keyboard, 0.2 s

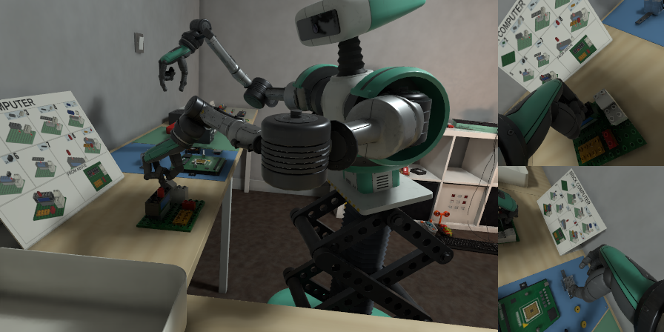R -246 94 1060, 1 100 0, -84 1 -54, 25, tips 15 19 124, 15 74 125, 6 44 74, -10 40 66, -21 39 60. L -199 308 733, 0 100 0, 99 0 -14, 0, tips 21 -44 80, 17 -47 124, 6 -44 74, -10 -40 66, -22 -38 60. Base. Camera 379, 2 31 95, 100 -6 0

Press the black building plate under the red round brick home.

R> x1 L> r1
